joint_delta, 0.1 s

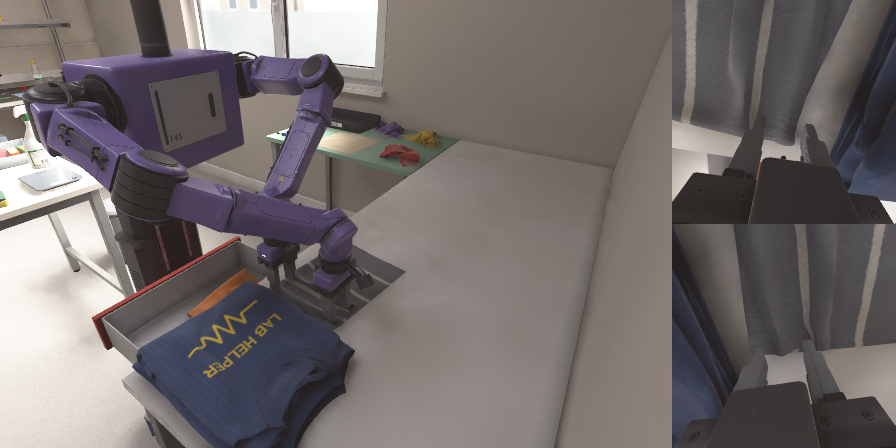R joints 81 15 67 70 -69 -72 -96, 540 -54 821, 1 4 -100, 14 99 4, 43. L joints 99 -4 46 95 -69 -55 100, 375 -31 821, 1 3 -100, -15 -99 -3, 42. Torso joints 823. Base. Camera 843 -617 1416, -41 76 -50, 88 48 0

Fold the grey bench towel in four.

R501500500500501499500500 L503501501502502499500500 B500500500
